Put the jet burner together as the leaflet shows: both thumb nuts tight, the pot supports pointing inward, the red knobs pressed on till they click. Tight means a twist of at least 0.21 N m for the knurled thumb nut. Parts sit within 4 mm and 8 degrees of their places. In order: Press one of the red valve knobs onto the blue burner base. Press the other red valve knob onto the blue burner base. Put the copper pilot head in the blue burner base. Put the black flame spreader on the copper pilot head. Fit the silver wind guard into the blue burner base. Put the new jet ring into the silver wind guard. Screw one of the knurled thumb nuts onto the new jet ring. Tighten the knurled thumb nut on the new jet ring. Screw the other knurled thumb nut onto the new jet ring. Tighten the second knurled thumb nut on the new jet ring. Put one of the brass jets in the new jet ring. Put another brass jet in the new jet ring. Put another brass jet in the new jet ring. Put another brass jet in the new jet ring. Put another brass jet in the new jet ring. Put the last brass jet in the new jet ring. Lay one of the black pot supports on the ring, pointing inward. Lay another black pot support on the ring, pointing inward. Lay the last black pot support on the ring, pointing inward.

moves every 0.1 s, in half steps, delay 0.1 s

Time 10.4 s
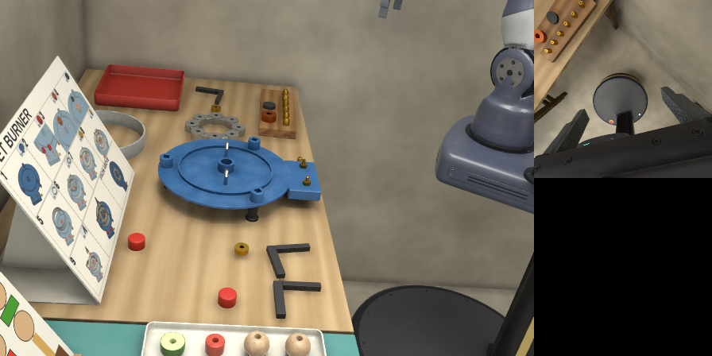C531 R595594639500600500549500587110e643508576

hold
R491504492500498500500
R473510480500496500500
R449518462500494500500
R427524444500492500500
R417530427500488500500
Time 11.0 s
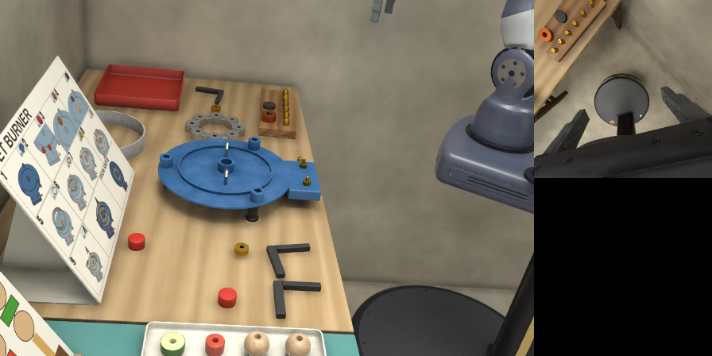C531 R587597634501600500546499589110e641508576

R418532417499488502500
R425532415499488502500
R432530413499488502500
R443528418499490502500
R457524427499492502500
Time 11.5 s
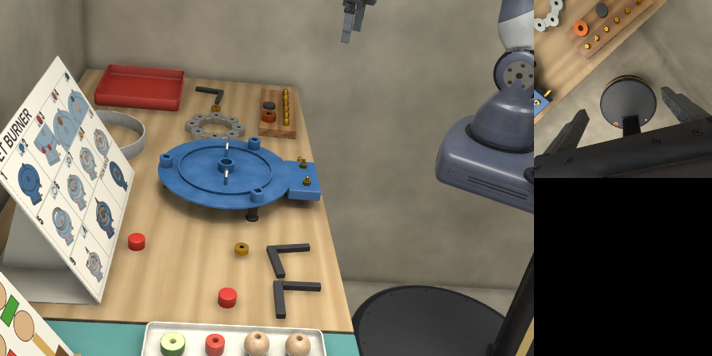C531 R566606612501600500535499594110e632510574

R465522433499492502500
R469524434499492502500
R472526434499494502500
R475530434499494502500
R481530448500494500500
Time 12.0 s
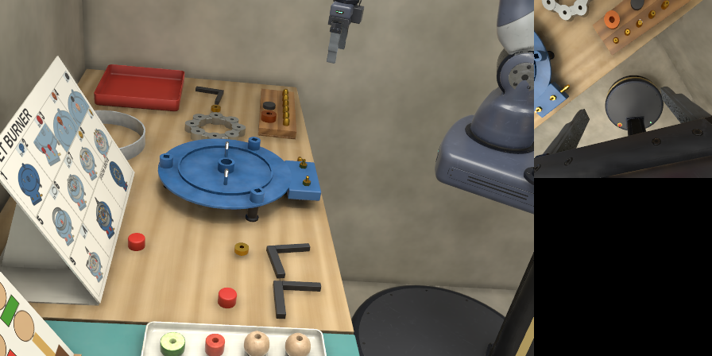C531 R556613593500600500529500596110e626511570

R488528464
R496518483499498502500
R501512496
R503506500
hold
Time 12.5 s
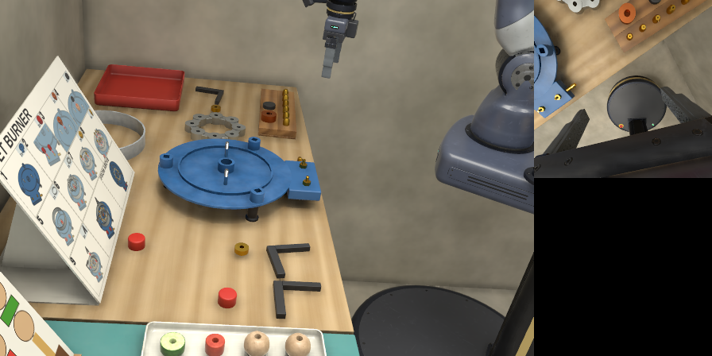C531 R554619587500600500527500596110e621513568

R502500501
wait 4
R504498501
hold
hold
hold
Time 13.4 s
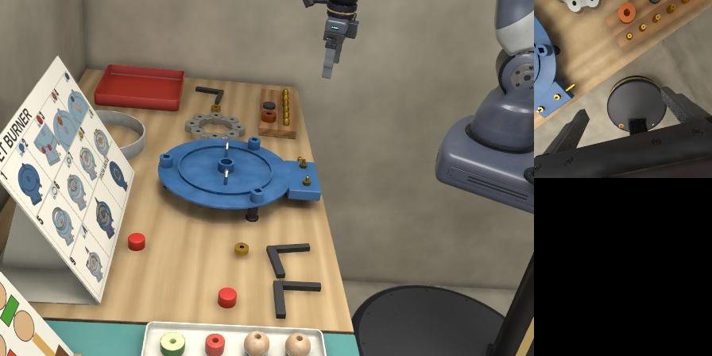C531 R554619587500600500526500596110e621513568

B501500501
B506502508
B516504521
B527507536
B536510548
B544513559
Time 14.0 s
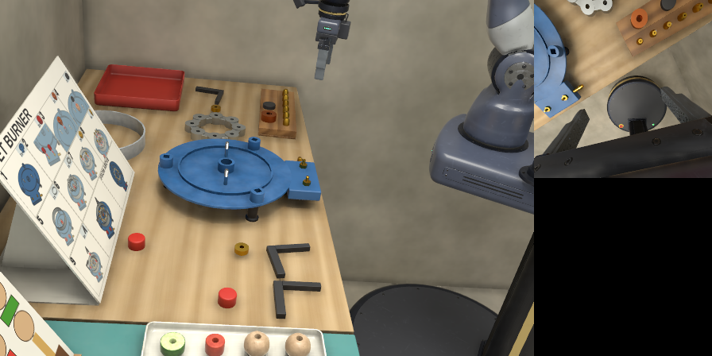C531 R546619582500600500521500598110e614513567

B550514566
B554516573
B554517574
B554517574
B551515569
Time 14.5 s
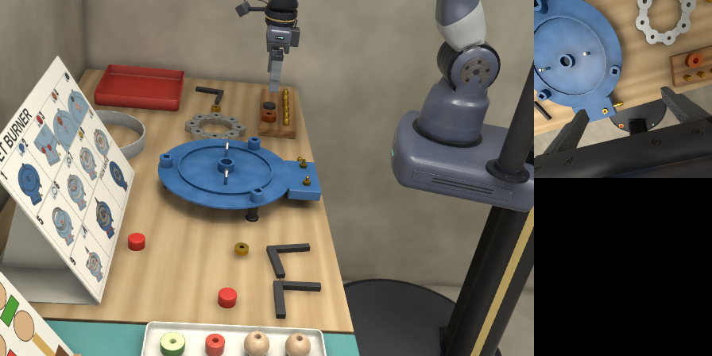C531 R515619555500600500496500600110e585513557

B547513562
B539511552
B530508541
B520505527
B510503513
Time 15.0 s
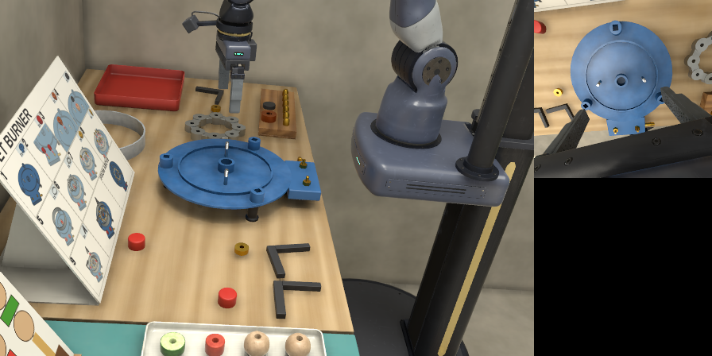C531 R494619525500600500475500597110e562513543

hold
hold
hold
hold
hold
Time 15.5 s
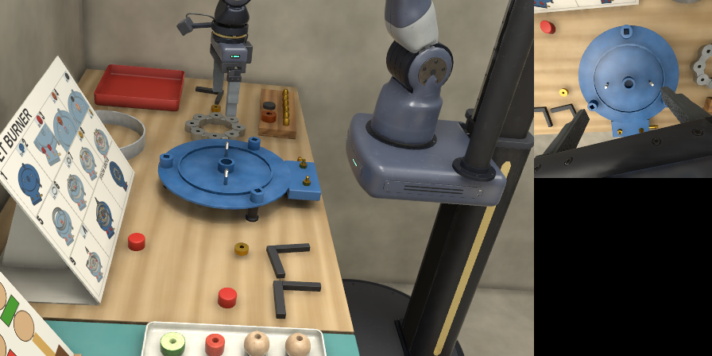C531 R492619522500600500472500596110e560513541

R502498501
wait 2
R494504482500496500460
R486512457500490500460
R481522429500484500460
R479530407500480500500
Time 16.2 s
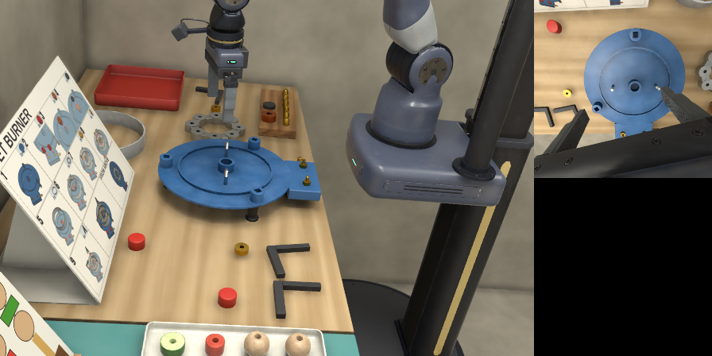C531 R490621516500600500468500595110e557514539

R483536394500478500500
R488538387499476502500
R496540387499476502460
R505542386499476502460
R512544387497476500466
